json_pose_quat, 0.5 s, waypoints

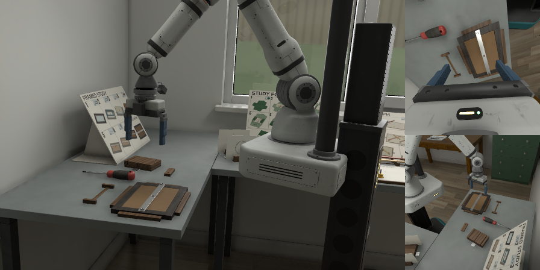R 419 323 181, -1 0 -100, -99 -13 1, 109. Base. Camera -292 1182 450, 50 -84 -22, -85 -52 5
{"arm": {"position": [0.419, 0.323, 0.181], "rotation": [0.003, 0.751, -0.661, -0.004], "gripper": 0.109}, "base": [0.000, 0.000, 0.000]}

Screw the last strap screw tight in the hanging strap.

{"done": true}
